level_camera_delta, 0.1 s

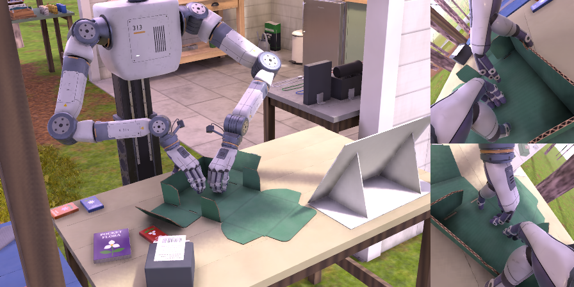R -136 835 1581, -10 99 5, 87 11 -48, 96, tips 16 -9 123, 21 104 125, 4 106 125, -12 107 122, -28 103 103. L -29 863 1602, 1 100 -1, 56 0 83, 38, tips 9 -17 124, 20 -69 124, 4 -72 124, -12 -74 122, -27 -76 109. Base. Camera 880, -2 40 92, 100 5 0

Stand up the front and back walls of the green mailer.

R496522501503500504500t500502501i500501500m500500501r499499500l499501499 L499517504501500501485t506492500i500499500m500500500r500500500 B500500500
